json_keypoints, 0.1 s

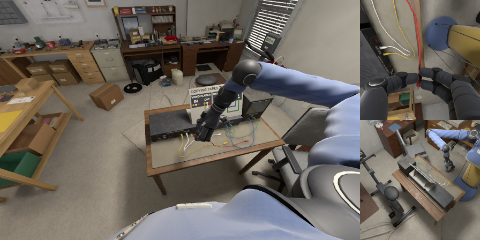R 461 -196 276, -7 41 -91, -98 16 14, 1, tips 0 -14 160, 15 8 161, -15 11 162. Base. Camera 131 -26 809, 65 -15 -75, -23 -97 0
{"arm": {"points": [469.3, -245.7, 384.7, 471.6, -197.8, 274.2, 451.0, -194.5, 277.2], "thumb": [0.0, -14.0, 160.4], "index": [15.2, 7.7, 160.8], "middle": [-15.2, 11.4, 162.3]}, "base": [0.0, 0.0, 0.000]}

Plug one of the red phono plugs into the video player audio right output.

{"arm": {"points": [459.6, -202.4, 344.9, 461.3, -164.3, 230.7, 441.8, -160.7, 233.3], "thumb": [0.0, 5.0, 147.4], "index": [15.2, -5.3, 151.8], "middle": [-15.2, -6.6, 151.3]}}
